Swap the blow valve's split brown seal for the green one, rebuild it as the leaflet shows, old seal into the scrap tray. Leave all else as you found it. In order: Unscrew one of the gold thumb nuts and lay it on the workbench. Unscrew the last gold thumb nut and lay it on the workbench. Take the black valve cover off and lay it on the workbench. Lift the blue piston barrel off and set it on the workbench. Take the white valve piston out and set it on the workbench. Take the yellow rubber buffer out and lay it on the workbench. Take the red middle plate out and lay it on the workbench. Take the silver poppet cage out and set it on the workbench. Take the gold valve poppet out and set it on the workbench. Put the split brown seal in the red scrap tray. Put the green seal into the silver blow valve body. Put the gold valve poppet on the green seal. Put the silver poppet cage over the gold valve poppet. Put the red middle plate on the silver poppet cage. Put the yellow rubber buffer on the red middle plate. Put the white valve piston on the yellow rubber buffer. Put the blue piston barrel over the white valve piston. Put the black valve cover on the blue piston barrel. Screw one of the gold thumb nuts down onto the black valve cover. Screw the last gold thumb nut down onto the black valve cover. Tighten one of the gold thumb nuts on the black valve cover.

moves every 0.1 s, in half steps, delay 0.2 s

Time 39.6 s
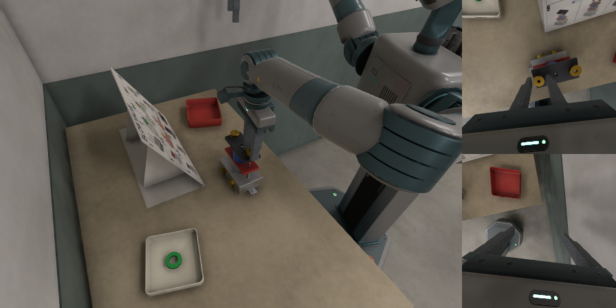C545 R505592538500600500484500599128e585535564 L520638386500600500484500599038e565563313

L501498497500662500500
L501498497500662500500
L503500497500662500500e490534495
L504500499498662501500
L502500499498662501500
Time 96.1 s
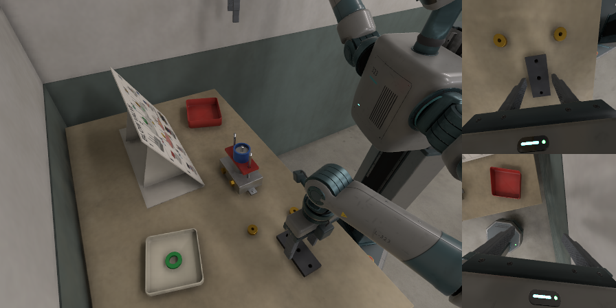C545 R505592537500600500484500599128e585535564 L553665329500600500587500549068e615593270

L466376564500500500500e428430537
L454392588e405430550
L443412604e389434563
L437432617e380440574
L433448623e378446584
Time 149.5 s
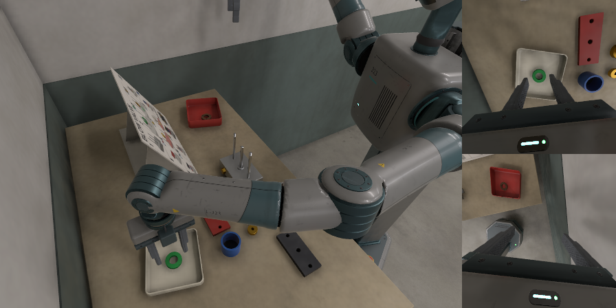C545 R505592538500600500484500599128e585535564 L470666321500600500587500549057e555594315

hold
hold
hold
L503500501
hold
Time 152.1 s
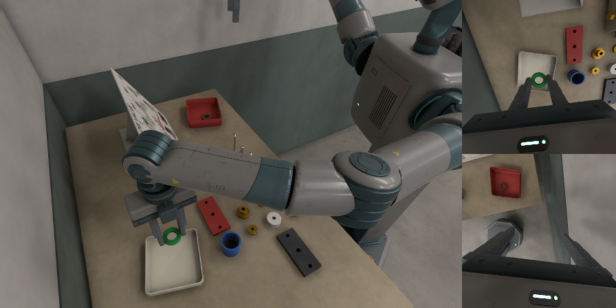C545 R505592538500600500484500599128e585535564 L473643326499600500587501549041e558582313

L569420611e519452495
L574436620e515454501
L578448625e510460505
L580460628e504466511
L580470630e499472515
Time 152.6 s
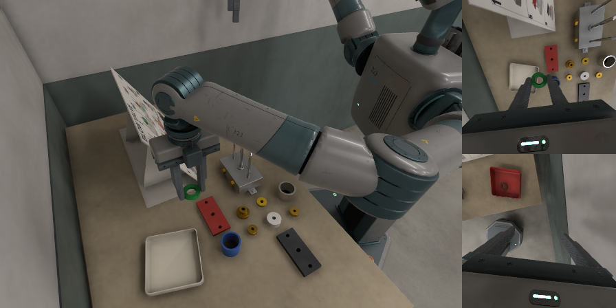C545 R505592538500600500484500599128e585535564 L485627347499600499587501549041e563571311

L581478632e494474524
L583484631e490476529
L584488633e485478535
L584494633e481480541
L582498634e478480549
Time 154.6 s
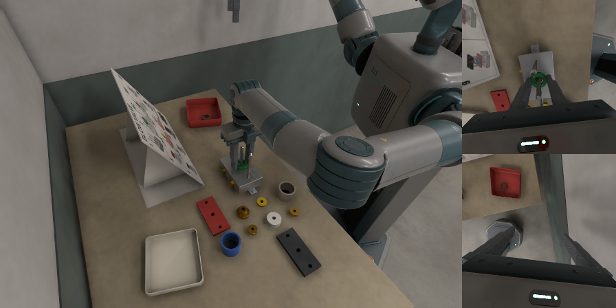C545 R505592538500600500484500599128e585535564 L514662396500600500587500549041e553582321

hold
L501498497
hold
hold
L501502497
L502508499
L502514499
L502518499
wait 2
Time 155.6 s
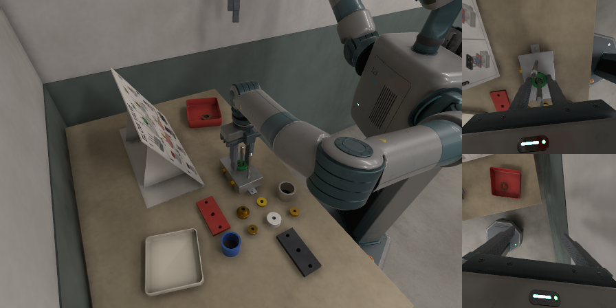C545 R505592538500600500484500599128e585535564 L514664396500600500587500549041e553584321

hold
hold
hold
L502500499500500500515
L502500499500500500513
hold
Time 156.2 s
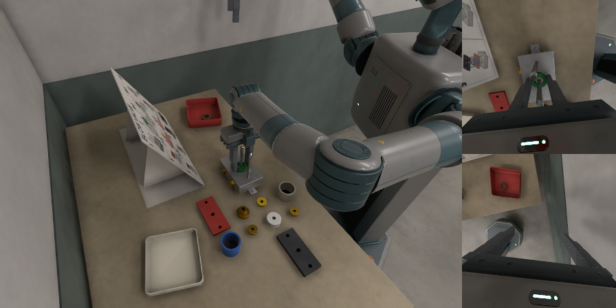C545 R505592538500600500484500599128e585535564 L514665396500600500587500549053e553584321

hold
L504482499
L504456499
L501422497
L501392497e512440504
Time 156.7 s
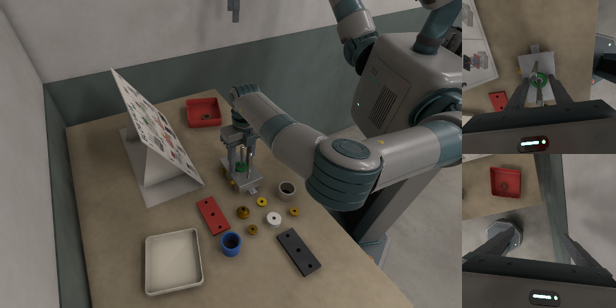C545 R505592538500600500484500599128e585535564 L514663396500600500587500549054e553583321

L503372497e517428505
L504360499e518424508
L505360492e521428505
L504364477e526436497
L506388447e535452474
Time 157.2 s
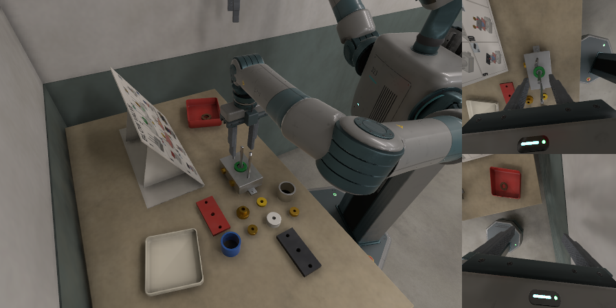C545 R505592538500600500484500599128e585535564 L514640396500600500587500549054e556570322

L505424411e546476445
L507466382e552500423
L509500364e556520411
L508530367e553538412
L508560378e549550418
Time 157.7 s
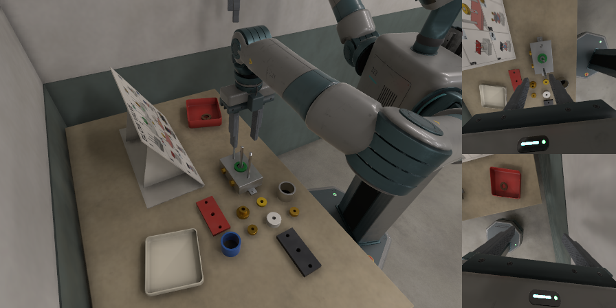C545 R505592538500600500484500599128e585535564 L515626383500600500587500549054e563564315

L507590399e537560433
L508614423e527568445
L505626445e515570460
L503632463e505572473
L502624478e496568484
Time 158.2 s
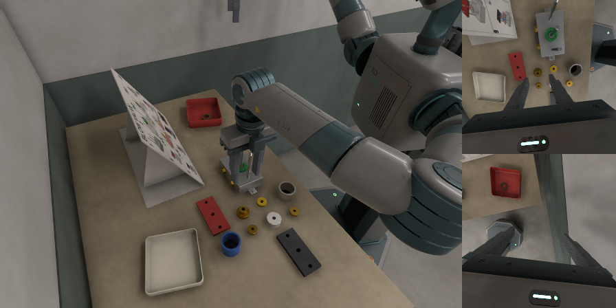C545 R505592538500600500484500599128e585535564 L516643361500600500587500549054e573576298

L504606488e493558492
L504576494e494540496
L503544497
L502520499
hold
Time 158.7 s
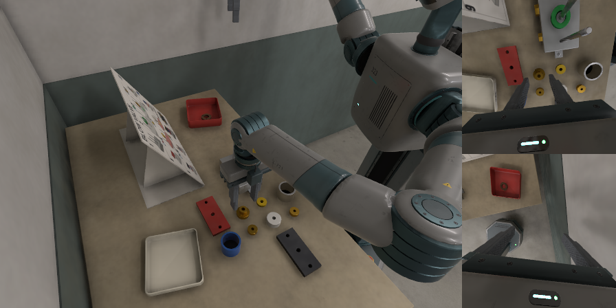C545 R505592537500600500484500599128e585535564 L516662358500600500587500549054e573586295

hold
hold
hold
L502522499
L502546499
L504564499
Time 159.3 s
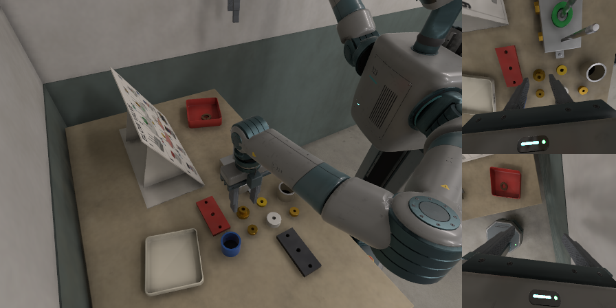C545 R505592538500600500484500599128e585535564 L516664358500600500587500549054e573587295

L502562499
L504546499
L502524499
hold
hold
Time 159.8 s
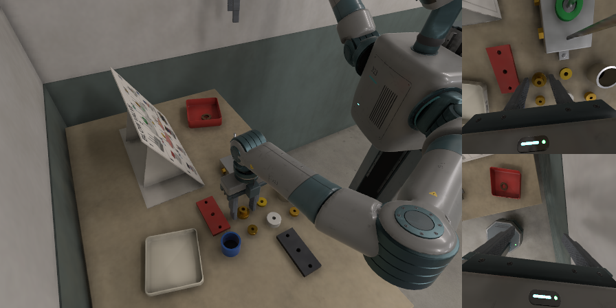C545 R504592537500600500484500599128e585535564 L516674358500600500587500549054e572593295

hold
L502498499500500500480
hold
hold
hold
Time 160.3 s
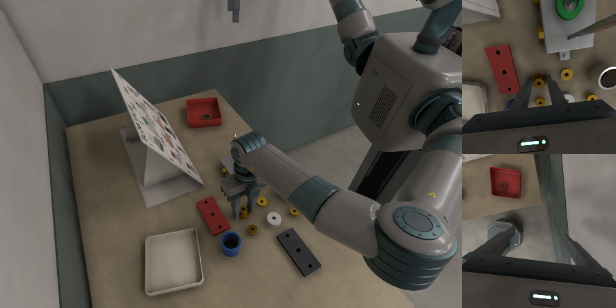C545 R505592538500600500484500599128e585535564 L516675358500600500587500549039e572593295

L502494499500500500493
L502472499500500500504
L502442499e504466500
L502406499
L503382501
L504366505
L502360512
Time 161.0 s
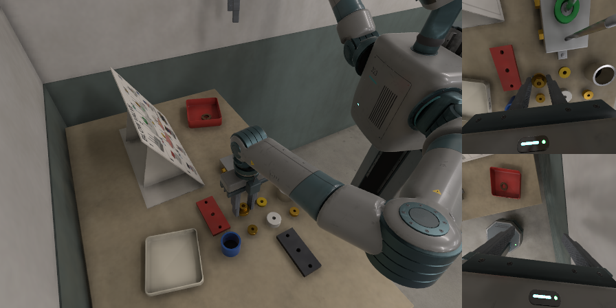C545 R504592537500600500484500599128e585535564 L516668358500600500587500549039e572589295

L501360521e498428522
L500362534e491426533
L501372553e481428546
L500384575e470434558
L500410598e457444574
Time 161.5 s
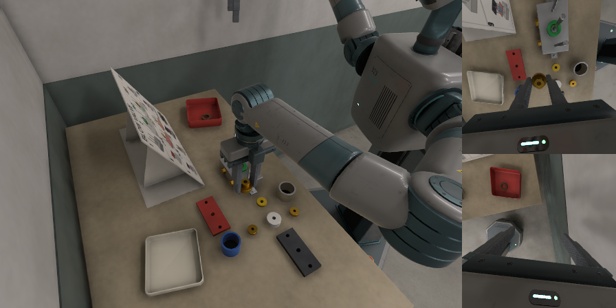C545 R505592537500600500484500599128e585535564 L516640362500600500587500549039e572573299

L498436616e448454585
L497464631e443466594
L496488632e441480594
L499524613e448502577
L500558585e454524555
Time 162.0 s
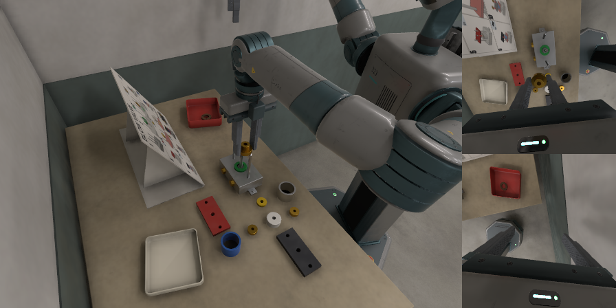C545 R505592538500600500484500599128e585535564 L515625382500600499587500549039e563564315

L501576549e466538530
L502574523e477540513
L503552508e488530502
hold
hold
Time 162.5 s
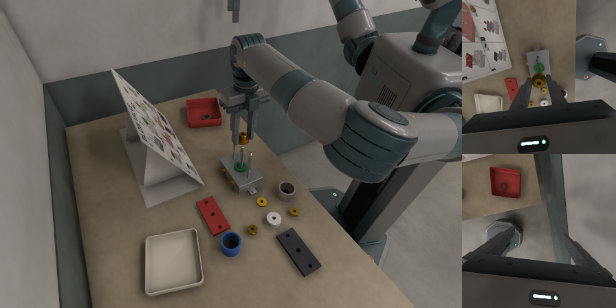C545 R504592538500600500484500599128e585535564 L514636396500600499587500549039e557569322

hold
hold
hold
L501506497
L501514497
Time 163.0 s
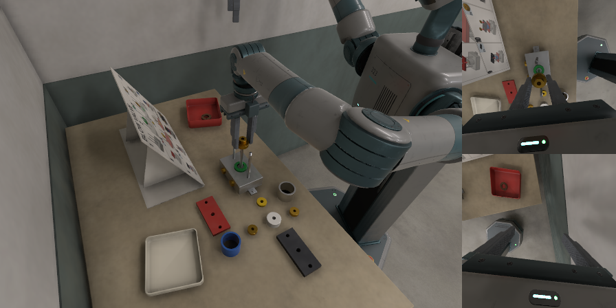C545 R505592538500600500484500599128e585535564 L514639396500600500587500549039e556569322

L502524499
L502534499
L504556499
L501578497
L501590497e488550496
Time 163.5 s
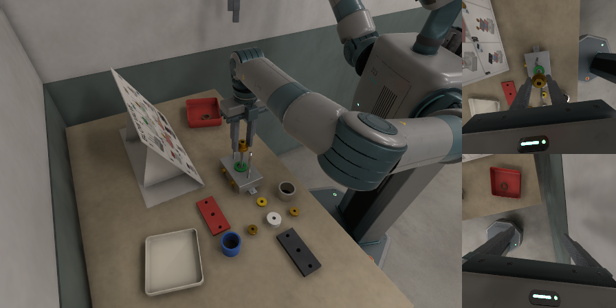C545 R505592538500600500484500599128e585535564 L514644396500600500587500549039e555573322

L501592497e487552499
L501576497e489542500
L502558499501500502500e492532501
L502534499
hold
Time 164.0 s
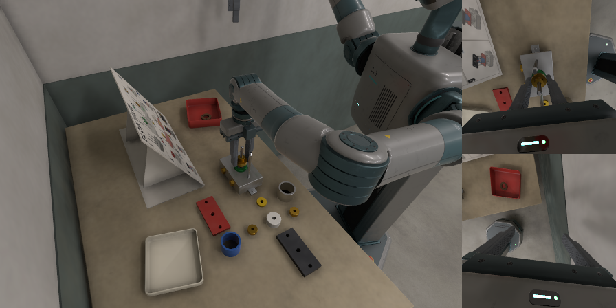C545 R505592538500600500484500599128e585535564 L514660396500600500587500549039e553581322

hold
hold
L501500497500500500528
hold
L501498497
L504496499
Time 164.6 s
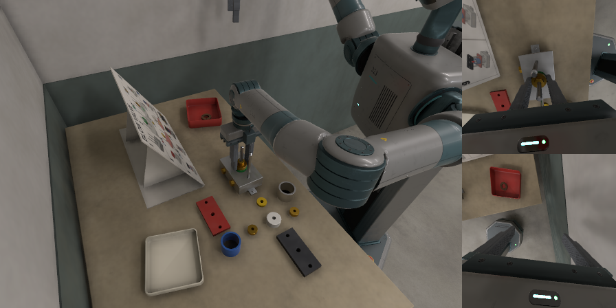C545 R505592538500600500484500599128e585535564 L514663396500600500587500549065e553582321

L504492499
L504468499
L502440499
L502404499
L504378499
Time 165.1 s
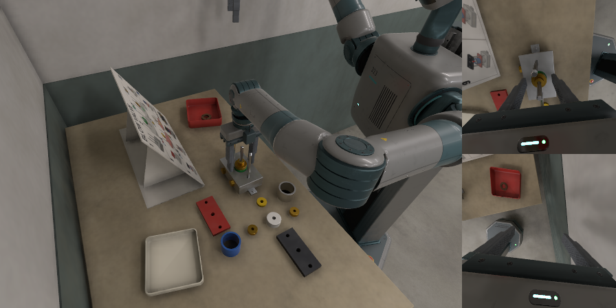C545 R505592538500600500484500599128e585535564 L514661396500600500587500549067e554581321

L506360498e519426506
L514360493e524424502
L544384475e537436478
L580420456e550456450
L608458441e561476424
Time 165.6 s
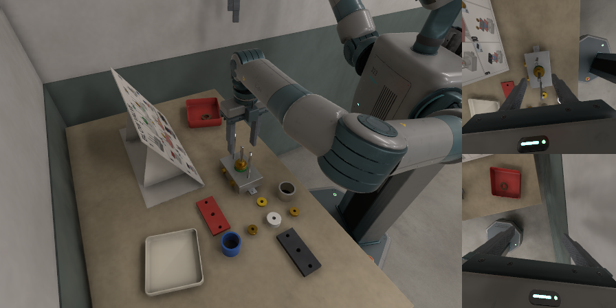C545 R505592538500600500484500599128e585535564 L515637396500600500587500549067e558567321

L622488431e568490413
L625518430
L622544433
L606574441
L589600452
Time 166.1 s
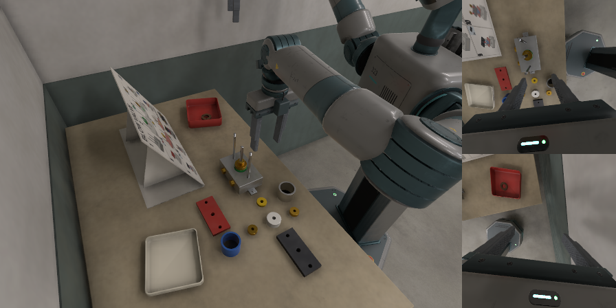C545 R505592537500600500484500599128e585535564 L535631385499600500587501549067e571565305

L567620462
L546628474e503572469
L529616485e494566483
L517596494e490556491
L510562498e492540495
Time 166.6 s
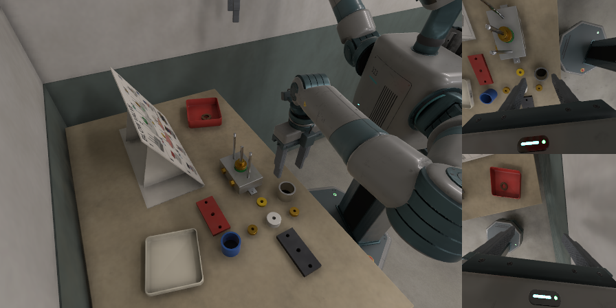C545 R505592537500600500484500599128e585535564 L549652377500600500587500549067e575577296

Le495522498
hold
hold
hold
hold
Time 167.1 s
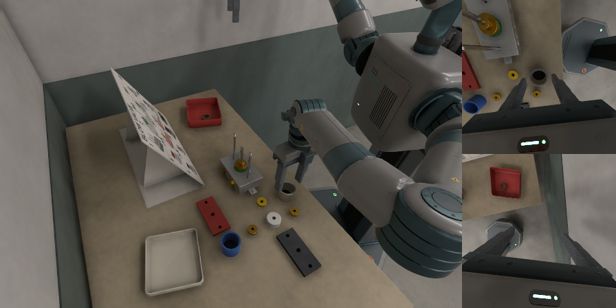C545 R505592538500600500484500599128e585535564 L551662376500600500587500549067e574582295

L502520499
L502540499
L502554499
L501554497
L503540497
hold
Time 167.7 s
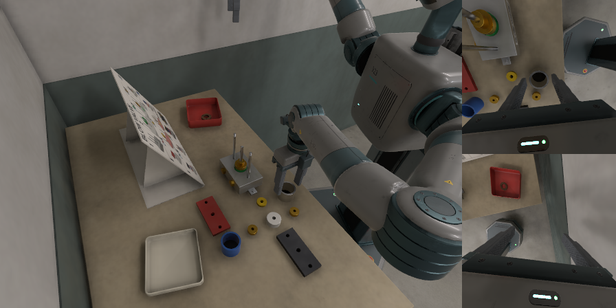C545 R505592538500600500484500599128e585535564 L551666376500600500587500549067e573585296

hold
hold
hold
L502500499500502500481
hold
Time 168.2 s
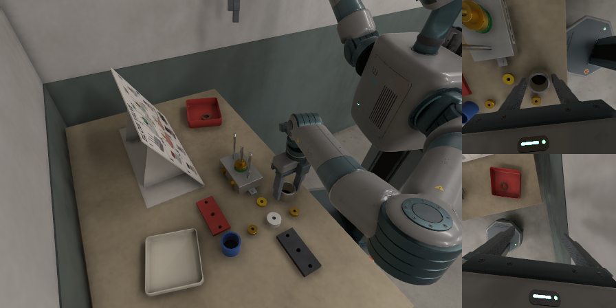C545 R505592538500600500484500599128e585535564 L551672376500600500587500549067e572588295

hold
hold
L502494499
L502472499500500500493
L502442499500500500504e508460499
L500404500e515438499
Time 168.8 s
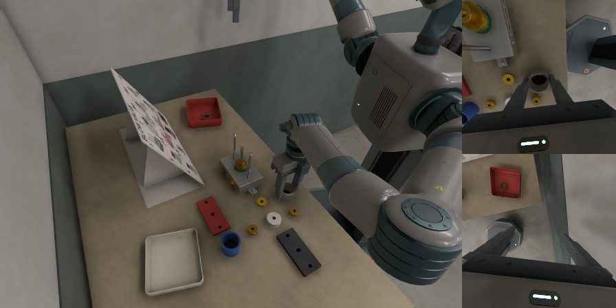C545 R504592538500600500484500599128e585535564 L551671376500600500588500548053e572588295

L501378502e518426502
L497364503e519420506
L492358507e518422508
L483358511500500500500e511422519
L470362517e502426529
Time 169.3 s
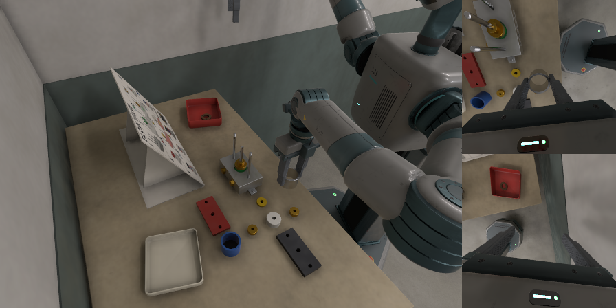C545 R505592538500600500484500599128e585535564 L550649377500600500588500548053e576574296

L451372529e488432543
L433386538
L414408549
L399432557
L389458563
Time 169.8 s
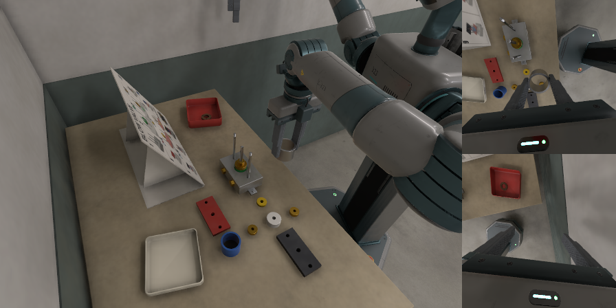C545 R505592538500600500484500599128e585535564 L540626382501600500588500548053e573562304

L385482564
L394516559e436514581
L411552548e443530566
L441590530e456546538
L469616514e465562515
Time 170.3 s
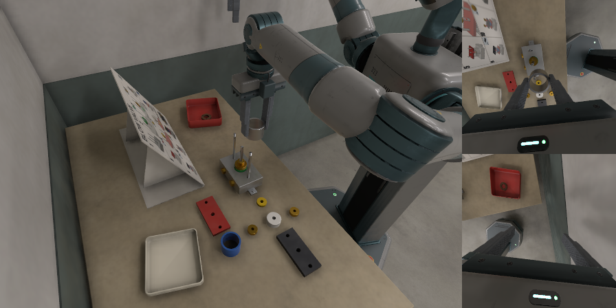C545 R504592538500600500484500599128e585535564 L518623394501600500588499548053e561561321

L489630504e474570499
L500634500e478572493
L502616499
L504592499
L504558499
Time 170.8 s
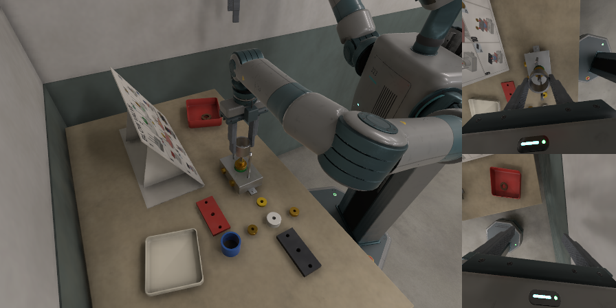C545 R505592537500600500484500599128e585535564 L514647396500600500587500548053e555573322

hold
L504510499
hold
hold
hold
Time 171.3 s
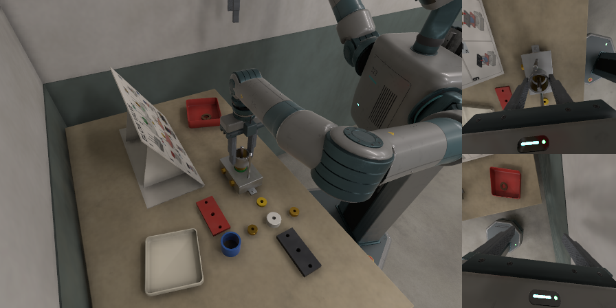C545 R505592538500600500484500599128e585535564 L514655396500600500588500548053e554578321

L501504497
L501510497
L501516497
L504518499
L504518499
L504518499
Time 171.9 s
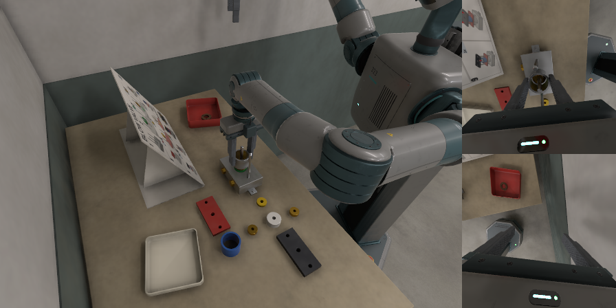C545 R505592538500600500484500599128e585535564 L514657396500600500588500548053e554579321

L504518499
L502518499
L502512499
L502506499
hold
